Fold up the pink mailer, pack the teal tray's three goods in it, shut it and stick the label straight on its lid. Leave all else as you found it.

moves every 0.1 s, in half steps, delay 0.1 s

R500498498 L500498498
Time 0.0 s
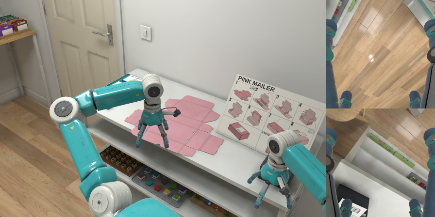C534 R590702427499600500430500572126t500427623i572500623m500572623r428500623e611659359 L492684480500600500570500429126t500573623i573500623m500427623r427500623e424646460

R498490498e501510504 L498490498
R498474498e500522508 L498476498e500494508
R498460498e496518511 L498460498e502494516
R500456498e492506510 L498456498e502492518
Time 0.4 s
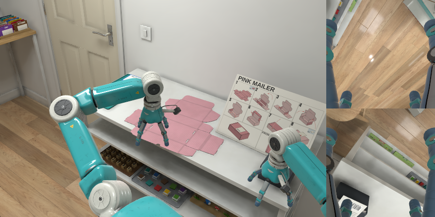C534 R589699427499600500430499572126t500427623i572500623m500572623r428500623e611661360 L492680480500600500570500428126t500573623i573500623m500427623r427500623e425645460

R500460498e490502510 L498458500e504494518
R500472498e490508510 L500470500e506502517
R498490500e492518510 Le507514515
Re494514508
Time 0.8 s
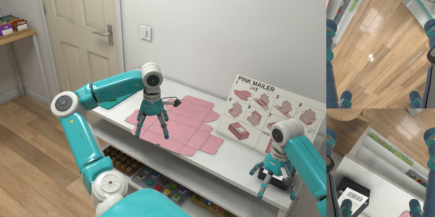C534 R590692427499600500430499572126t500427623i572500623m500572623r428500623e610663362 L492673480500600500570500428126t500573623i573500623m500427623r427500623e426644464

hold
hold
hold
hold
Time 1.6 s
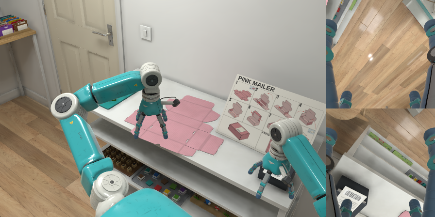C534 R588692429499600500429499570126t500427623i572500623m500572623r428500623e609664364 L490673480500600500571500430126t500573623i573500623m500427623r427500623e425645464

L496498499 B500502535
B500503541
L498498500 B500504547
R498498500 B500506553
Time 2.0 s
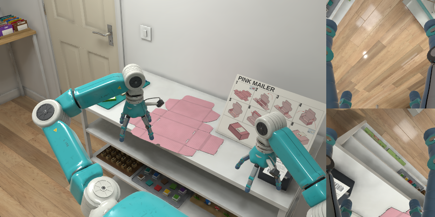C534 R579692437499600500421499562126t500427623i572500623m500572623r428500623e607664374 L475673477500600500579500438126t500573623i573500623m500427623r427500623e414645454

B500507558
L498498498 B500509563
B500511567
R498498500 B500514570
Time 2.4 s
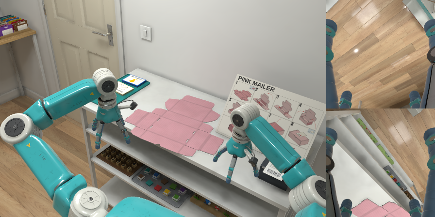C534 R562692448499600500411499546126t500427623i572500623m500572623r428500623e601664391 L452673468500600500589500454126t500573623i573500623m500427623r427500623e397645436

B501516573
B501518576
B502522576
L500498500 B503524577
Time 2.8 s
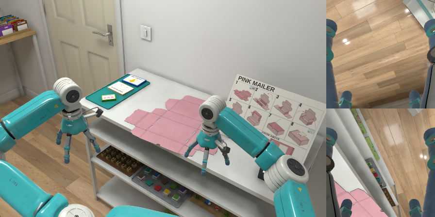C534 R538692457499600499403500525126t500427623i572500623m500572623r428500623e590664411 L427673452500600500597500475126t500573623i573500623m500427623r427500623e380645407

B504527579
B506530570
B506533565
B506535561
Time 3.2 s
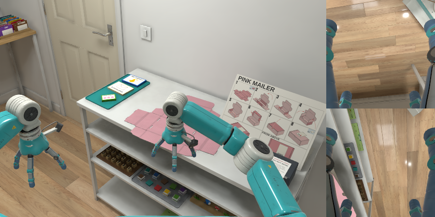C534 R508692462500600499400500497126t500427623i572500623m500572623r428500623e571664431 L403673427500600500600500503126t500573623i573500623m500427623r427500623e370645372

B505538556
B504541551
B503543546
B503545542
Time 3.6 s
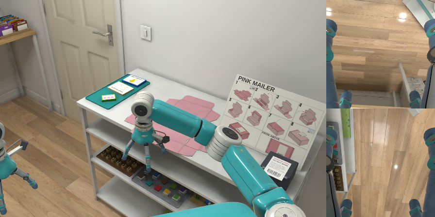C534 R483692462500600499403500475126t500427623i572500623m500572623r428500623e551664446 L389673403500600500597500525126t500573623i573500623m500427623r427500623e369645341

B503547537
L498498500 B502549531
B501551526
B501553520
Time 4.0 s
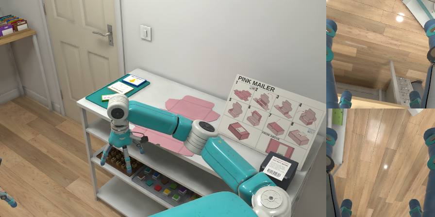C534 R465692458500600499409500459126t500427623i572500623m500572623r428500623e533664454 L382673385500600500591500541126t500573623i573500623m500427623r427500623e373645319

B500555515
L500498502 B500556506
B499557505
B498558498
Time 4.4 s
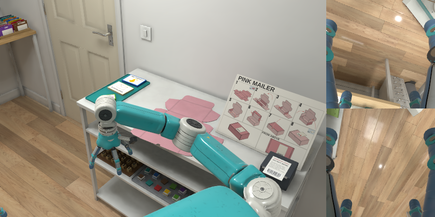C534 R456692456500600499413499451126t500427623i572500623m500572623r428500623e524664457 L379673376500600500587500549126t500573623i573500623m500427623r427500623e377645308

B499558493
B502557500
B510558493
B518558485
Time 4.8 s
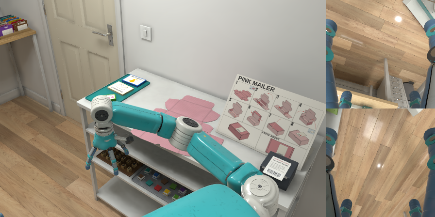C534 R453691456500600499414500449126t500427623i572500623m500572623r428500623e520664459 L378673374500600500586500551126t500573623i573500623m500427623r427500623e377645306

R501500506 B526558483
B533557482
B539557483
B546556483
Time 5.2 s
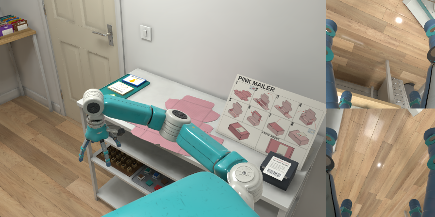C534 R444692468500600499415500448126t500427623i572500623m500572623r428500623e512664470 L370673385500600500585500552126t500573623i573500623m500427623r427500623e372645315

L500498502 B552555484
B557555485
B561554485
B564553485
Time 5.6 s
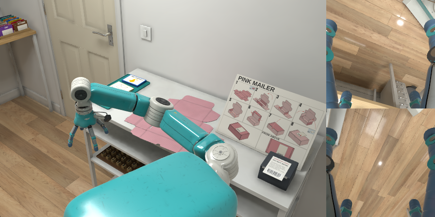C534 R429692488500600499416499447126t500427623i572500623m500572623r428500623e498664491 L357673404500600500584500554126t500573623i573500623m500427623r427500623e360645333

B567552486
B568551487
B568551486
B568550485
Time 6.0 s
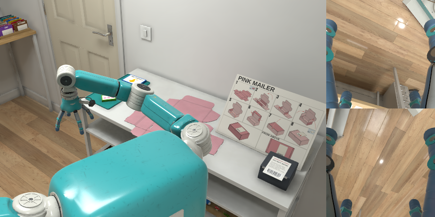C534 R411692512500600499417499445126t500427623i572500623m500572623r428500623e480664516 L340673427500600500583500555126t500573623i573500623m500427623r427500623e346645355

B565549485
B563548485
B559548485
B555547484
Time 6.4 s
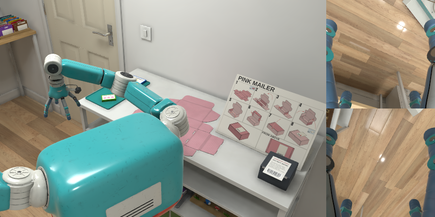C534 R392692535500600499418499443126t500427623i572500623m500572623r428500623e461664541 L324673448500600500582500557126t500573623i573500623m500427623r427500623e330645378

B550547483
B544546483
B536546482
B529546481
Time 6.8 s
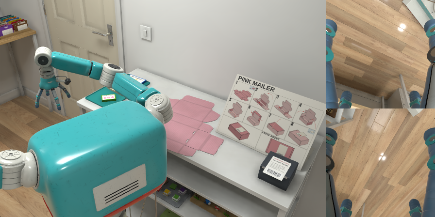C534 R378692552500600499419499441126t500427623i572500623m500572623r428500623e446664560 L311673464500600500581500559126t500573623i573500623m500427623r427500623e318645394

R503496497 B521545479
B513545478
hold
B499545475
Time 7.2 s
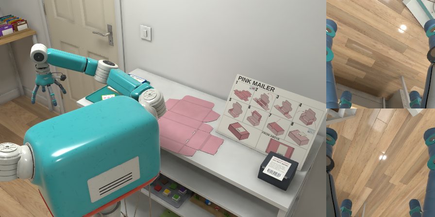C534 R372692559500600499419499441126t500427623i572500623m500572623r428500623e439664569 L306673471500600500581500559126t500573623i573500623m500427623r427500623e313645402

R504496501 B496544482
B496543484
L502498498 B496542481
B496541472
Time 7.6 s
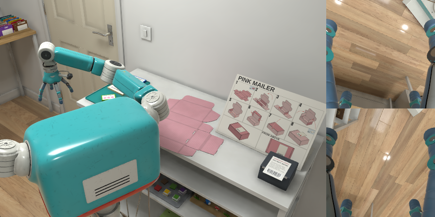C534 R380692564500600499415499448126t500427623i572500623m500572623r428500623e446664569 L306673480500600500585500553126t500573623i573500623m500427623r427500623e308645412

B495540464
L500498502 B495538460
R502498500 B495537458
B495535450
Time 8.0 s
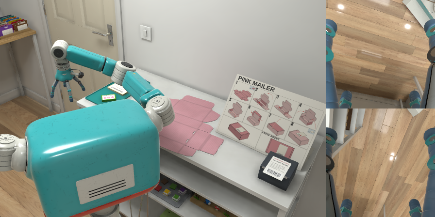C534 R393692569500600499409499459126t500427623i572500623m500572623r428500623e458664566 L310673497500600500591500541126t500573623i573500623m500427623r427500623e302645427

R502498502 B496533445
L502498502 B496531442
B496529432
B496526431
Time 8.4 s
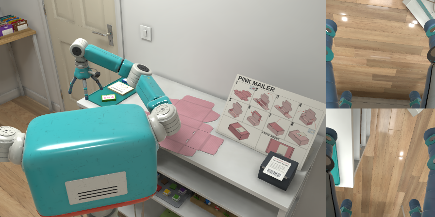C534 R415692574500600499402500478126t500427623i572500623m500572623r428500623e477665559 L318673520500600500598500522126t500573623i573500623m500427623r427500623e297645452

R504498499 L502496500 B497523431
B498521427
L500498500 B498518422
B499516420
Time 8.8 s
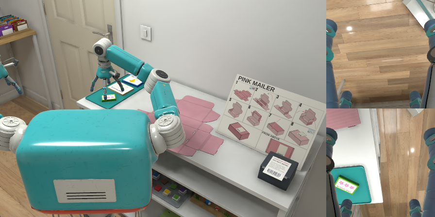C534 R440692575500600499400500501126t500427623i572500623m500572623r428500623e497665546 L334673544500600500600500499126t500573623i573500623m500427623r427500623e297645482

B500513421
B500510420
L502498500 B501508421
R502496500 B502505425
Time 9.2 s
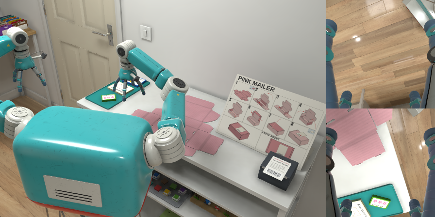C534 R466692571499600499403499524126t500427623i572500623m500572623r428500623e514665529 L355673566500600500597500476126t500573623i573500623m500427623r427500623e305645514

B502502428
R500498500 B503500431
B503497437
B503495443
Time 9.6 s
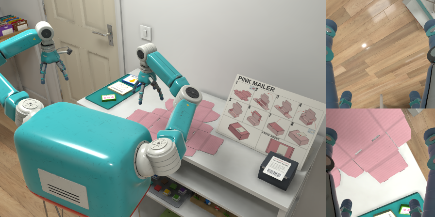C534 R488692563499600500410499544126t500427623i572500623m500572623r428500623e526665511 L378673581500600500590500456126t500573623i573500623m500427623r427500623e319645541

B502494450
L498498498 B502491458
B501490465
R500498500 B501488473
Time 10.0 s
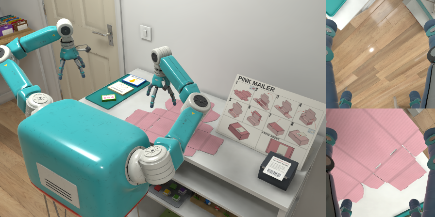C534 R502692555499600500418499557126t500427623i572500623m500572623r428500623e533665497 L396673589500600500582500443126t500573623i573500623m500427623r427500623e333645560

B500487478
R498496498 B500486489
R494496499 L493496497 B500486493
hold
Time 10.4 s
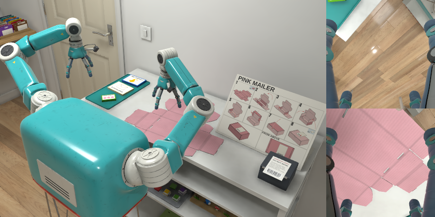C534 R507692552499600500421499561126t500427623i572500623m500572623r428500623e535665492 L403673592500600500579500439126t500573623i573500623m500427623r427500623e339645567

hold
L500498498
hold
hold
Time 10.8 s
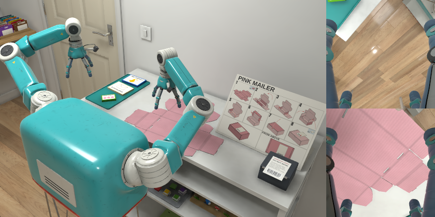C534 R507692552499600500421499561126t500427623i572500623m500572623r428500623e535664491 L403673592500600500579500439126t500573623i573500623m500427623r427500623e339645567

hold
B500500500
R500496502502502500500
R506494507506504499500
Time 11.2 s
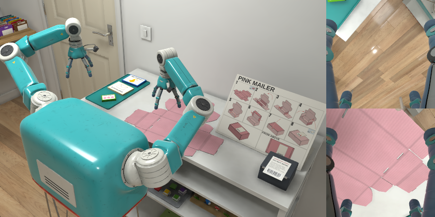C534 R507692552499600500421499561126t500427623i572500623m500572623r428500623e535665491 L403673592500600500579500439126t500573623i573500623m500427623r427500623e339645567

R509492512512508497500
R512490516517512494500
R517488521521516493500e516492488
R523484528527518494500e521484485
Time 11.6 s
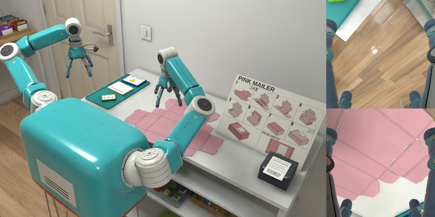C534 R509691556503599510426495567126t500427623i572500623m500572623r428500623e536664491 L403673592500600500579500439126t500573623i573500623m500427623r427500623e339645567

R526480533532520495500e525482482
R530476534536520494500e525488482
R535468537540522495500e528484477
R539462538544522496500e531482473
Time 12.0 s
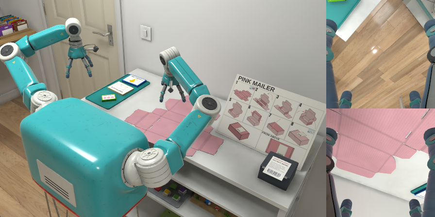C534 R516686564510594533436481574126t500427623i572500623m500572623r428500623e541661487 L403673592500600500579500439126t500573623i573500623m500427623r427500623e339645567

R541458536549522497500e532480470
R542454533549520501500e535484465
R546450531552518504500e536480461
R547450524553516506500e537480457
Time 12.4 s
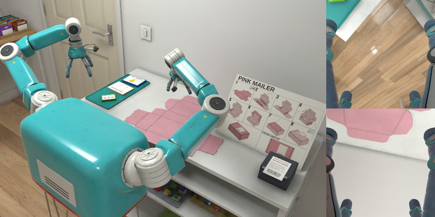C534 R525677573518576562449454572126t500427623i572500623m500572623r428500623e548656480 L403673592500600500579500439126t500573623i573500623m500427623r427500623e339645567

R545448516553512508500e538484452
R541448509550506511500e537480446
R534454498547500516500e536480443
R526454490545494518500e536480434
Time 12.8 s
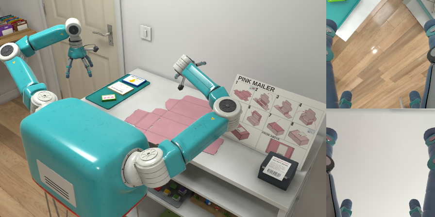C534 R535666577519549585459425552126t500427623i572500623m500572623r428500623e556652470 L403673592500600500579500439126t500573623i573500623m500427623r427500623e339645567

R517462478541486519500e532482435
R507472468535478519500e530484432
R494476463530470516500e526486433
R482480457525464511500e521490438
